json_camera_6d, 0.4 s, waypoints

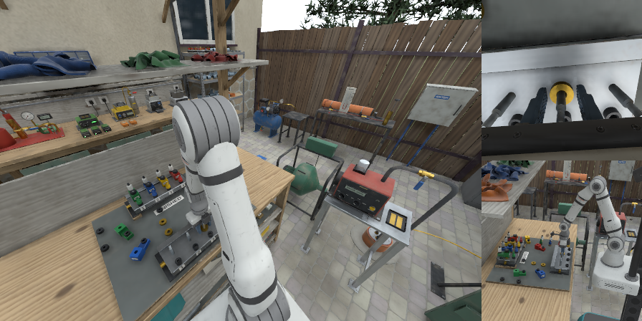R -164 296 722, 0 82 58, 69 -41 59, 42. Base. Camera 728, 0 -81 -58
{"arm": {"position": [-0.164, 0.296, 0.722], "rotation": [-0.719, -0.404, 0.565, 0.695, -0.414, 0.588], "gripper": 0.042}, "base": [0.000, 0.000, 0.000]}

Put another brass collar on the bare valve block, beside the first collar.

{"arm": {"position": [-0.165, 0.259, 0.696], "rotation": [-0.719, -0.404, 0.565, 0.695, -0.415, 0.588], "gripper": 0.042}, "base": [0.000, 0.000, 0.000]}
